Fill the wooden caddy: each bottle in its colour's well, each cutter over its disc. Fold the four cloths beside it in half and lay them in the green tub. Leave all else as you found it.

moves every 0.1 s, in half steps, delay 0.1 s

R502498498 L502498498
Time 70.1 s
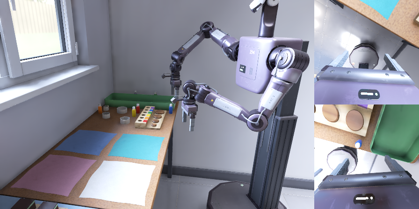C519 R537621646500600500480500598110e594502660 L547627528500600500480500598110e625603495

R502492498 L502494498
R502480498e496484498 L502482498e498480502
R504464498e496466500 L502464498e498462502
R504452500e496456500 L504452498e496454502
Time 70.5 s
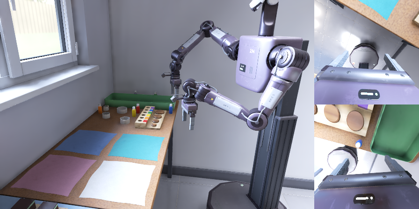C519 R537618646500600500480500598110e594501660 L546623528500600500480500598110e625602496

R504444500e500454498 L504448498e494456501
R502448498e498458498 L502452498e494458503
R502458498e496462498 L500458498e496460504
R502464498e494464499 L502462498e498460502
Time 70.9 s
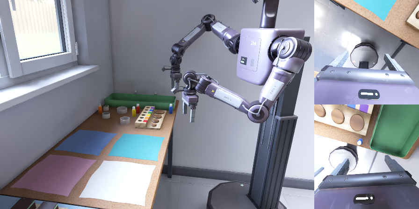C519 R537607646500600500480500598110e595490660 L547613528500600500480500598110e624592495

R502464498e492464499 L502464500e500458502
R504472498e490470499 L502474498e502462502
hold
hold
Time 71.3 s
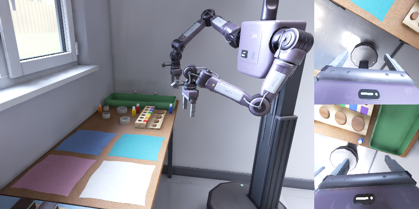C519 R537601646500600500480500598110e594483660 L547606528500600500480500598110e625584496

hold
hold
hold
L509488479499500506500
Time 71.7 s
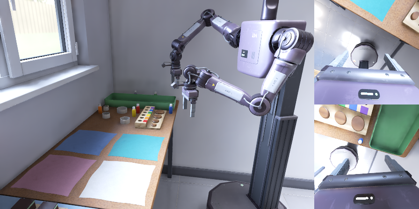C519 R537601646500600500480500598110e594482660 L547607528500600500480500598110e625584496

L511478457499500512500
L502498498500500500500
hold
hold
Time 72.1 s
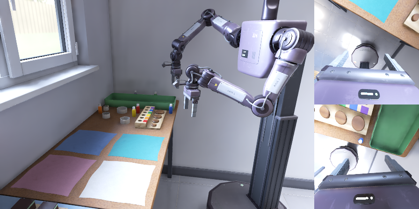C519 R538601645500600500480500598110e594482660 L547606526499600499480500598110e627584493

L502498498
L504498496
hold
L495496487500500504500
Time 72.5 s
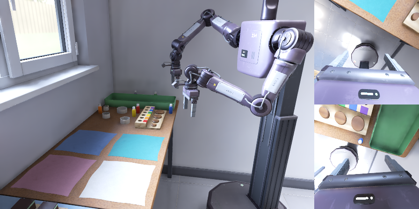C519 R537601646500600500480500598110e594482660 L547606526499600499480500598110e626584494

L481492470499500510500
L502500498500500500500
hold
hold
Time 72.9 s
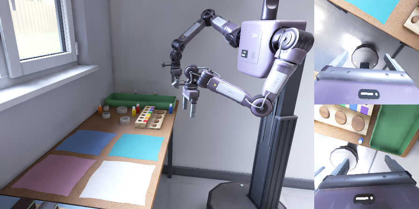C519 R537601646500600500480500598110e594482660 L546606525498600499480501598110e626584493

hold
L502498498
hold
L492496501501500506500
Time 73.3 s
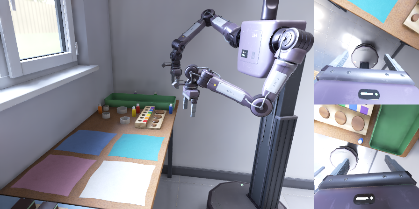C519 R537601646500600500480500598110e594482660 L547606525498600499480501598110e626584494

L477492505505500513500
L465490510508500521500
L452488514509500529500
L446486516508500531500
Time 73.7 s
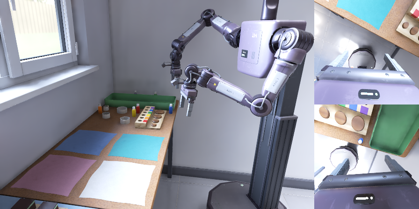C519 R537601646500600500480500598110e594482660 L540604527486599503480495598110e626584494

L444484514508502531500
L454484501507502529500
L468484478503500525500
L486482448498498518500
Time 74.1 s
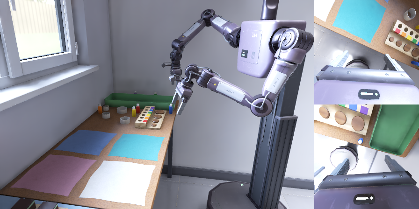C519 R537601646500600500480500598110e594482660 L529601528465593508483486598110e626584494

L503482422493498511500
L513482409491498507500
L513482407491498505500
L513482407489498505500
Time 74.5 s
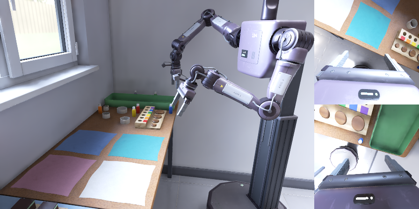C519 R537601646500600500480500598110e594482660 L529597511457590502483489598110e631585487

L513482407489498507500
L513482407489496507500
L513482409491496507500
L511484421491498505500
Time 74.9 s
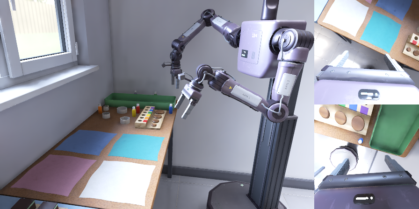C519 R537601646500600500480500598110e594482660 L531594491453588494482496598110e637586482

L509488441494498503500
L506492464
hold
hold
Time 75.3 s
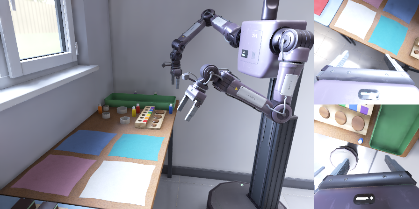C519 R537601646500600500480500598110e594482660 L533591480451587491481499598110e640587482

hold
hold
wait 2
L504498496
hold
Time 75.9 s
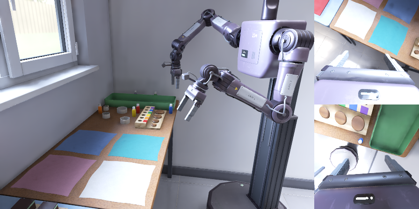C519 R537601646500600500480500598110e594482660 L533591480451587491481499598110e639587482

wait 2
R502498498
R499500494500496502500
R495504489497492508500
R490506483495488511500e509516513
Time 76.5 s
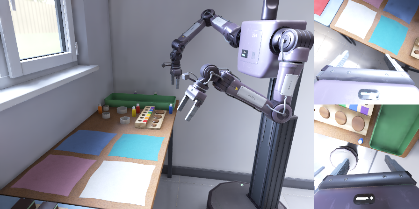C519 R537601646500600500479500598110e594483660 L533591480451587491481499598110e640587482

R482508478494482515500e510524515
R475510471494478519500e512528518
R470510464493476525500e516534520
R461508455492472529500e519542524
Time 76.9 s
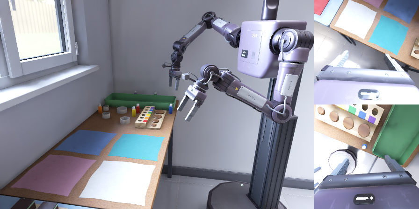C519 R533604641489599494467502594110e597487663 L533591480451587491481499598110e640587482

R458504449494470536500e521548525
R450496444495470540500e521554523
R445486439497470544500e524560521
R441476437500474548500e532566522
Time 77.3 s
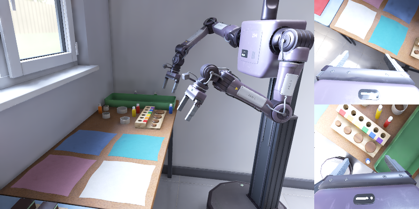C519 R522605630466593485447495585110e601497669 L533591480451587491481499598110e640587482

R439462436504478553500e528574517
R439450440508482555500e531582514
R442438445512488556500e531590508
R447428451514496552500e528598499
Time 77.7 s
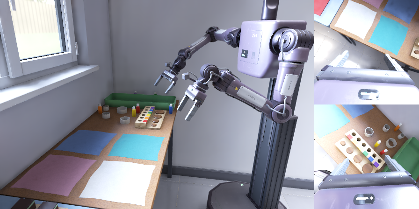C519 R508597616437574478439470574110e608512672 L533591480451587491481499598110e640587482

R452418462516504548500e525600491
R461414473517510544500e522604481
R474414483518516536500e519604472
R486418496519522528500e514602463
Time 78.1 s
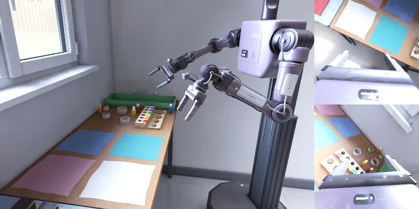C519 R497581608414549487457442569110e613533671 L533591480451587491481499598110e640587482

R495428511516528518500e509598455
R503446529513532508500e504594446
R509466541508534497500e501588438
R519492545504534486500e498580433
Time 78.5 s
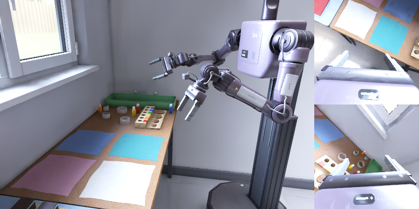C519 R495565610407536510480429568110e616555661 L533591480451587491481499598110e640587482

R528514538495530477500e494572429
R533534526487526472500e494564429
R537550514479522473500e494554429
R536562498473520473500e499546427
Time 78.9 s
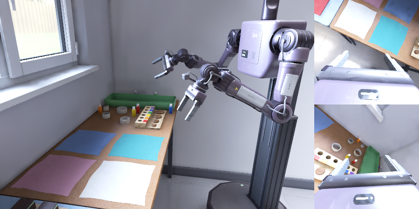C519 R500568619419551529485435574110e617572645 L533591480451587491481499598110e640587482

R538566486469516474500e498540429
R537566474469514476500e498534431
R539564462469510476500e498528433
R537556456468506478500e498522435
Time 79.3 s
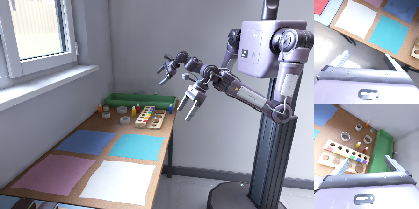C519 R508582616435572523484457589110e618581629 L533591480451587491481499598110e640587482

R534548452470504480500e497518439
R530540449472502483500e498514447
R528534451476500485500e497510453
R526526455479500487500e497506459
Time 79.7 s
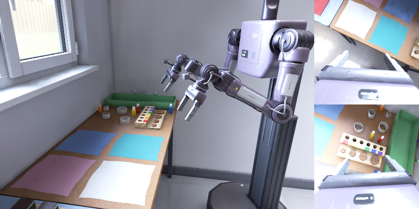C519 R514593607446584509482479596110e619586615 L533591480451587491481499598110e640587482

R521518460481500490500e498504466
R516514468485500492500e495504471
R511508475489498495500e496502479
R508504487e495500487
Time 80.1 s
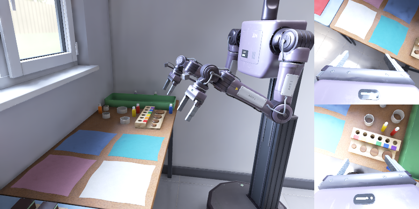C519 R519599597455589494481497598110e619587608 L533591480451587491481499598110e640587482

R504502496498500500500
hold
hold
hold
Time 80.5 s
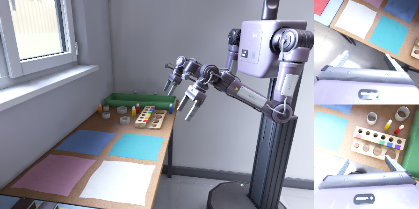C519 R520600595455589491480500598110e619587606 L533591480451587491481499598110e640587482

R502498498
R505500507500502498460
R511506529501506494460
R514514554501512488460
R519518575502516484460
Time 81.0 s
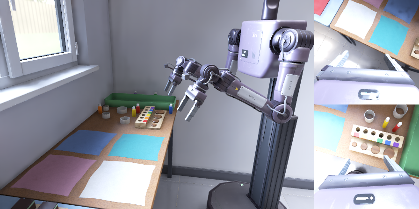C519 R521601600458591493484500599096e619587608 L533591480451587491481499598110e640587482

R522522587502518482463
R522528587502518482500
R521536581502516484500
R518550569502512486500
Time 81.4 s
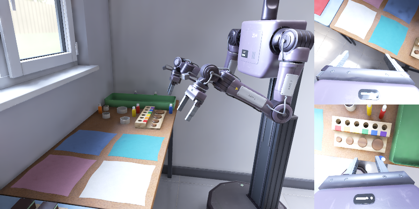C519 R525607618470595499497500600052e619586615 L533591480451587491481499598110e640587482

R517562560499510488500
R515566558499510488500
R514560554501508490500
R511544542501506492500
